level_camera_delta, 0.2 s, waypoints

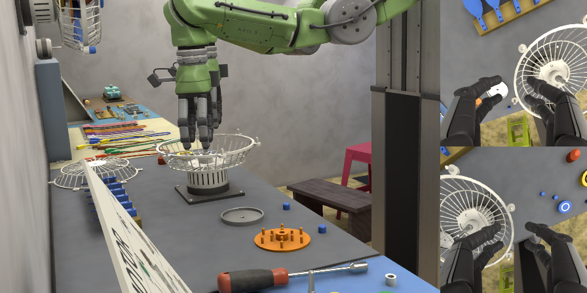R -40 208 1217, 0 100 0, 12 0 99, 40, tips 18 -28 147, 18 27 147, -18 27 147, -18 -27 147. L -58 206 999, 0 100 0, 10 0 99, 41, tips 19 29 146, 18 -28 147, -18 -28 147, -18 28 146. Base. Camera 355, -1 22 98, 100 7 0

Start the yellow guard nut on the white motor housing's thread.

R484488522500504500511t500495500i500506500m500506500r500494500 L519490475500492500532t500518500i500481500m500481500r500519500 B500500500
